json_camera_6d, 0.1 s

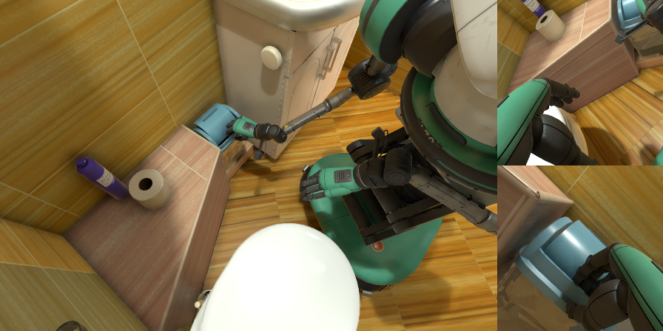R -62 -124 1046, -38 16 91, -81 -54 -24, 21, tips 15 28 124, 21 65 125, 4 63 126, -13 60 122, -27 65 110. L 217 67 717, 2 46 89, 99 10 -8, 96, tips 15 12 123, 21 -106 124, 4 -106 125, -13 -107 122, -28 -104 102. Camera 1225, -2 -45 -89
{"right": {"position": [-0.062, -0.124, 1.046], "rotation": [-0.447, 0.829, -0.336, -0.808, -0.536, -0.245], "gripper": 0.021, "thumb": [0.015, 0.028, 0.124], "index": [0.021, 0.065, 0.125], "middle": [0.004, 0.063, 0.126], "ring": [-0.013, 0.060, 0.122], "little": [-0.027, 0.065, 0.110]}, "left": {"position": [0.217, 0.067, 0.717], "rotation": [0.127, -0.884, 0.450, 0.992, 0.103, -0.078], "gripper": 0.096, "thumb": [0.015, 0.012, 0.123], "index": [0.021, -0.106, 0.124], "middle": [0.004, -0.106, 0.125], "ring": [-0.013, -0.107, 0.122], "little": [-0.028, -0.104, 0.102]}}

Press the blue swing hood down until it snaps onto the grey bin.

{"right": {"position": [-0.061, -0.141, 1.013], "rotation": [-0.451, 0.828, -0.332, -0.809, -0.537, -0.240], "gripper": 0.023, "thumb": [0.015, 0.028, 0.125], "index": [0.021, 0.065, 0.126], "middle": [0.004, 0.066, 0.126], "ring": [-0.012, 0.066, 0.121], "little": [-0.027, 0.068, 0.109]}, "left": {"position": [0.217, 0.067, 0.717], "rotation": [0.127, -0.884, 0.450, 0.992, 0.103, -0.078], "gripper": 0.096, "thumb": [0.015, 0.012, 0.123], "index": [0.021, -0.106, 0.124], "middle": [0.004, -0.106, 0.125], "ring": [-0.013, -0.107, 0.122], "little": [-0.028, -0.104, 0.102]}}
